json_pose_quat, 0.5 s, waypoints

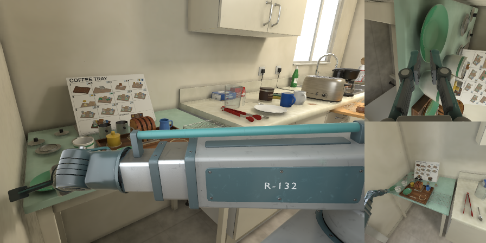R 600 425 50, 82 14 -56, 55 10 83, 14. Base. Camera 20 427 398, 77 -55 -33, -58 -82 1
{"arm": {"position": [0.600, 0.425, 0.050], "rotation": [0.303, 0.569, 0.676, 0.358], "gripper": 0.014}, "base": [0.000, 0.000, 0.000]}

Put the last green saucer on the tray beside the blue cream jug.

{"arm": {"position": [0.630, 0.430, 0.025], "rotation": [0.302, 0.569, 0.676, 0.358]}}
